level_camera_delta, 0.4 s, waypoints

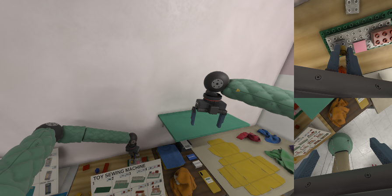R 289 292 409, 0 100 0, 99 0 -17, 110. L -122 794 622, 0 100 0, 95 0 -32, 14. Base. Camera 873, 0 36 93, 100 0 0

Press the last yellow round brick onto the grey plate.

R500500500500500500500 L500521501500500500486 B500500500
